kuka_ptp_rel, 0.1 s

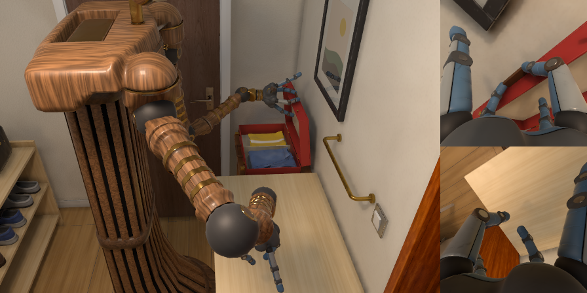R joints 69 88 -135 132 54 -60 55, 401 -326 239, 0 0 -100, 94 33 0, 30, tips 0 -25 179, 144 0 159, 0 25 178, -145 0 159. L joints 74 6 -32 98 74 -45 23, 714 589 386, 100 0 -6, 0 -100 0, 54, tips 0 37 178, 124 0 174, 0 -36 177, -116 0 177. Torso joints 575. Base. Camera 223 -1177 1341, 4 81 -58, 100 -6 -1

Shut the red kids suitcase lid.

R: GRIP(30.6)
L: PTP_REL {A1 0.08, A2 -0.16, A3 0.09, A4 0.17, A5 -0.03, A6 -0.17, A7 -0.04}
L: GRIP(38.5)
